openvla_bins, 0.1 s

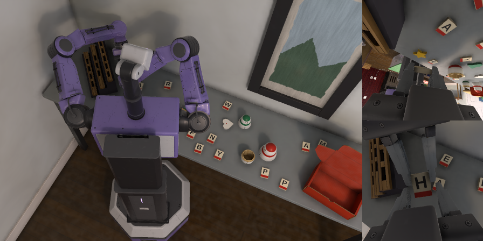R -268 -215 1763, -17 -16 97, 97 -20 13, 54. L -277 -251 1770, 13 90 41, 97 -20 13, 35. Base. Camera 1595, 2 -48 -88

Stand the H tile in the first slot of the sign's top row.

130 130 124 127 129 129 146 127 124 126 129 129 130 68 128 128 128
